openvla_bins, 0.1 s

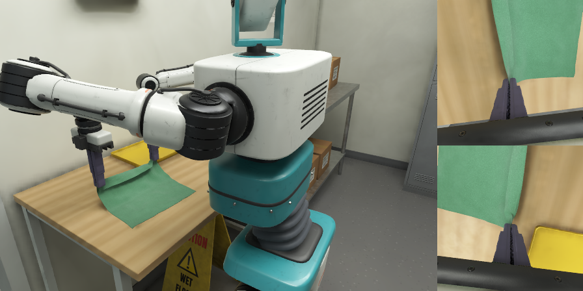R -229 39 1109, 1 92 38, -82 -21 53, 2. L -359 110 938, 1 93 38, 82 21 -53, 2. Base. Camera 536, -1 -92 -38

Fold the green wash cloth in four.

124 132 133 128 128 128 0 124 132 133 128 128 128 2 128 128 128
